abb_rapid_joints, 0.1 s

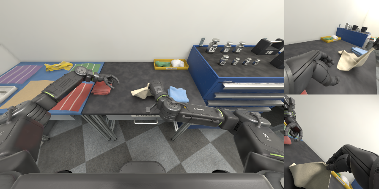R joints 52 42 -77 133 -15 -73 78, 501 -46 954, 65 17 -74, 72 19 67, 0, tips 12 33 105, 19 41 105, 7 44 107, -9 36 47, -19 35 43. L joints 61 45 -63 66 126 -61 -13, 583 177 901, -38 -67 -64, -87 50 0, 37, tips 13 -15 104, 20 -64 106, 5 -64 105, -8 -34 55, -18 -33 50. Torso joints 681. Base. Head 0 50. Camera 131 1 1347, 64 0 -77, 0 -100 0
T_ROB_R: MoveAbsJ [52.2,42.1,-77.3,132.7,-15.3,-72.5,78.0], vmax, fine, tool0;
T_ROB_R: g_MoveTo 0.0;
T_ROB_R: Set_thumb [11.7,33.0,105.5];
T_ROB_R: Set_index [18.8,41.1,105.2];
T_ROB_R: Set_middle [6.7,43.9,106.8];
T_ROB_R: Set_ring [-8.6,35.9,46.6];
T_ROB_R: Set_little [-18.5,35.3,42.7];
T_ROB_L: MoveAbsJ [60.6,44.7,-63.3,66.0,126.0,-60.9,-13.0], vmax, fine, tool0;
T_ROB_L: g_MoveTo 36.7;
T_ROB_L: Set_thumb [12.7,-14.7,104.5];
T_ROB_L: Set_index [20.2,-63.7,105.6];
T_ROB_L: Set_middle [5.1,-64.1,105.0];
T_ROB_L: Set_ring [-8.4,-33.7,55.3];
T_ROB_L: Set_little [-17.9,-32.8,49.9];
Set_torso [681.0];
Set_base [0.0,0.0,0.0];
Set_head [-0.1,50.1];

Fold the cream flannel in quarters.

T_ROB_R: MoveAbsJ [55.5,41.4,-74.6,131.5,-10.0,-73.1,76.0], vmax, fine, tool0;
T_ROB_R: Set_thumb [14.3,51.4,98.6];
T_ROB_R: Set_index [16.9,31.7,101.3];
T_ROB_R: Set_middle [4.1,33.7,101.5];
T_ROB_R: Set_ring [-9.0,35.3,47.1];
T_ROB_R: Set_little [-18.2,35.4,42.8];
T_ROB_L: g_MoveTo 36.8;
T_ROB_L: Set_thumb [12.8,-14.4,104.5];
T_ROB_L: Set_middle [5.1,-63.4,104.4];
T_ROB_L: Set_ring [-8.4,-33.7,55.1];
T_ROB_L: Set_little [-17.6,-32.8,49.9];
Set_base [0.0,-0.1,0.0];
Set_head [0.0,50.1];
